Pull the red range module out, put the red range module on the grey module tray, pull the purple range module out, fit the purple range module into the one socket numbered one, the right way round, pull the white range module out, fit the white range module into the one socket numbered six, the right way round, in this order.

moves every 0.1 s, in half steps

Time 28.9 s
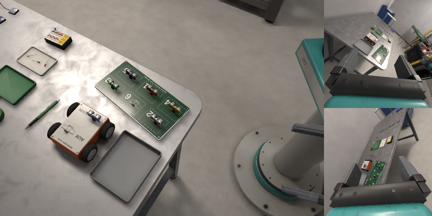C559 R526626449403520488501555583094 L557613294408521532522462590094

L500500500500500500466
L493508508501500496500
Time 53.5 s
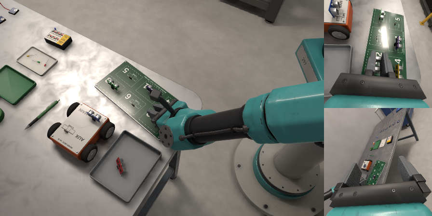C559 R526626449403520488501555583094 L496679355439557555567501574015

L491468508
L469472529
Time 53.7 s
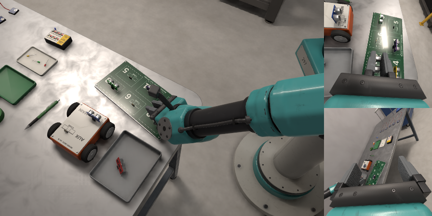C559 R526626449403520488501555583094 L494675356439557555567501574015

L445482550
L433492564
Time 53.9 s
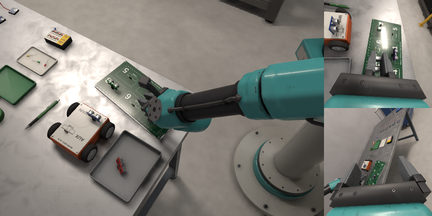C559 R526626449403520488501555583094 L488674363439557555567501574015

L433502561
L449522546
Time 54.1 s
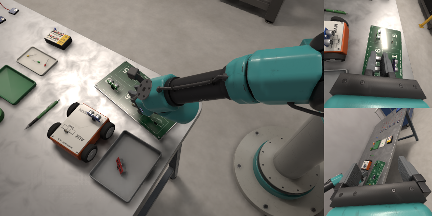C559 R526626449403520488501555583094 L481675369439557555567501574015

L469538526
L486542509
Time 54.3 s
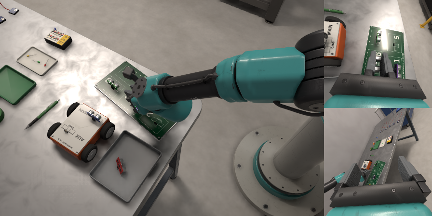C559 R526626449403520488501555583094 L478680371439557554567501574015

L497534500
L501520498
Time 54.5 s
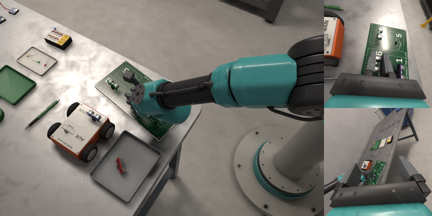C559 R526626449403520488501555583094 L478683371439557554567501574015

hold
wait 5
L499500502
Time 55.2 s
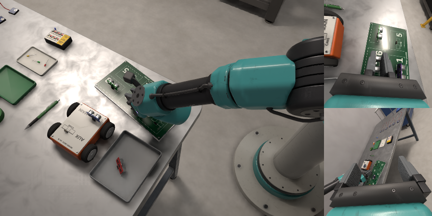C559 R526626449403520488501555583094 L478683371439557554567501574015

L499502502
L500504500
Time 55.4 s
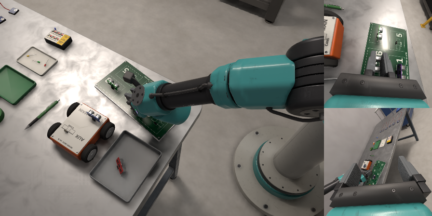C559 R526626449403520488501555583094 L478683372439557554567501574015

L498506499
L500508500
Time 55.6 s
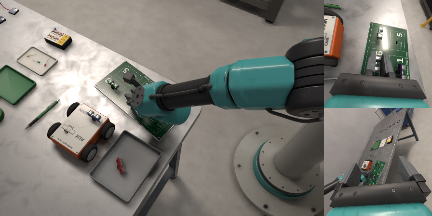C559 R526626449403520488501555583094 L478684371439557555567501574015

L500508500
L500510500
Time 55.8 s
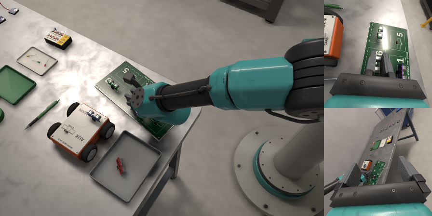C559 R526626449403520488501555583094 L478684371439557554567501574015

L500512500
L500514500
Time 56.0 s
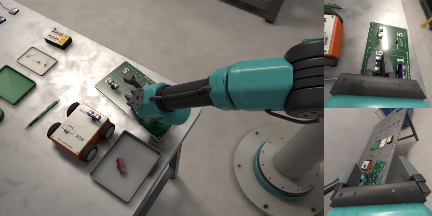C559 R526626449403520488501555583094 L478685371439557554567501574015

L500514500
hold
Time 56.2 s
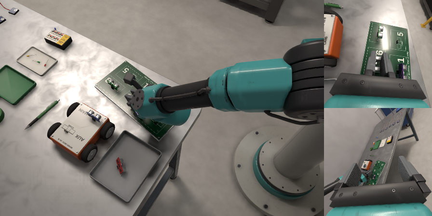C559 R526626449403520488501555583094 L478685371439557555567501574015

hold
L500506500
hold
hold
L500500500500500500500
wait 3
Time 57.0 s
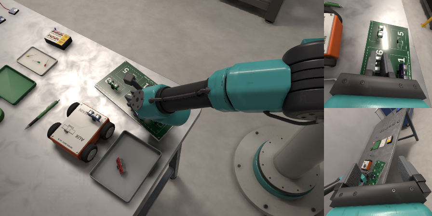C559 R526626449403520488501555583094 L478686371439557554567501574015

L500500500500500500519
hold
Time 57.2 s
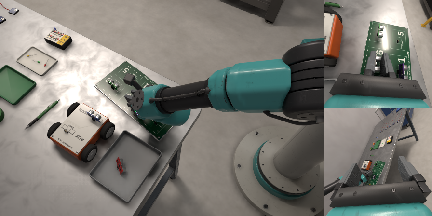C559 R526626449403520488501555583094 L478686371439557554567501574021

hold
hold
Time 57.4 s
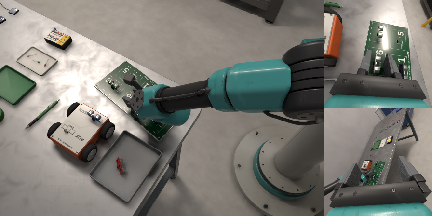C559 R526626449403520488501555583094 L478686371439557554567501574034

hold
hold
L500488500
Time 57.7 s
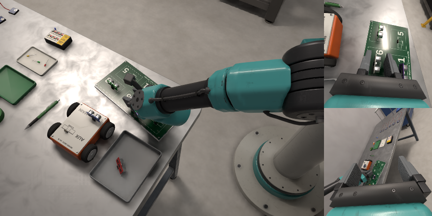C559 R526626449403520488501555583094 L478686371439557554567501574034

L500474500
L503454500
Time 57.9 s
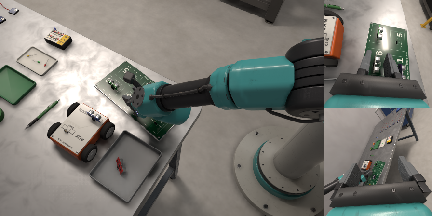C559 R526626449403520488501555583094 L478683371439557555567501574034

L506440500
L520430496
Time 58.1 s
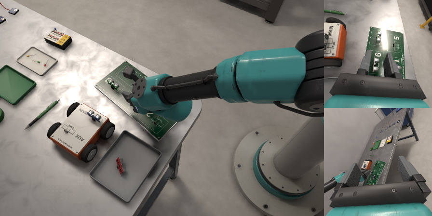C559 R526626449403520488501555583094 L479676371439557555567501574034

L534432492500500497500
L543436490
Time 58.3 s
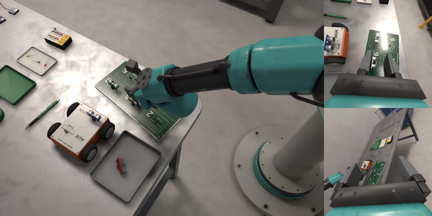C559 R526626449403520488501555583094 L482669370439557554567501574034

L545446492500500500500
L536460492
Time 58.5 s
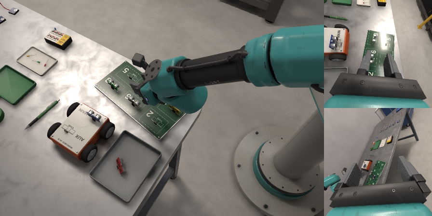C559 R526626449403520488501555583094 L487662369439557554567501574034

L525474496
hold
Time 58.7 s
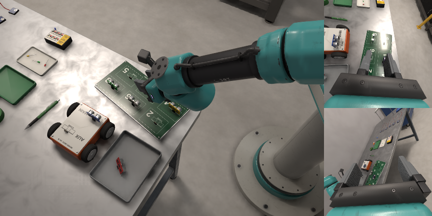C559 R526626449403520488501555583094 L490659369439557554567501574034

L503498500
L500500500
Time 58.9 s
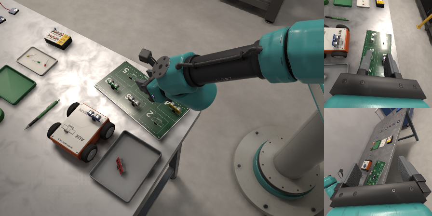C559 R526626449403520488501555583094 L490659369439557554567501574034

hold
hold
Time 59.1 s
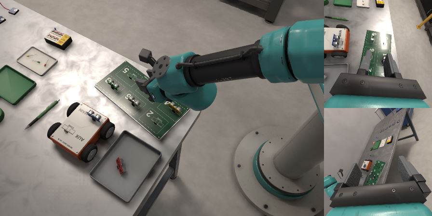C559 R526626449403520488501555583094 L490659369439557554567501574034

hold
hold
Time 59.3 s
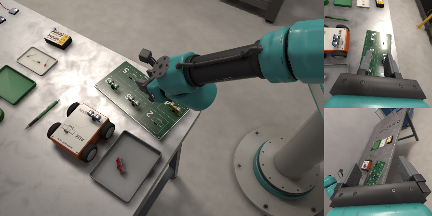C559 R526626449403520488501555583094 L490659369439557554567501574034

hold
hold
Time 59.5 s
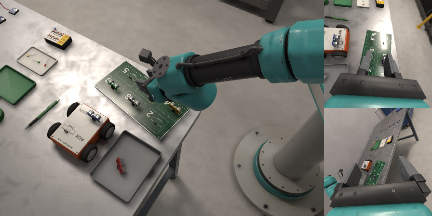C559 R526626449403520488501555583094 L490659369439557554567501574034

done
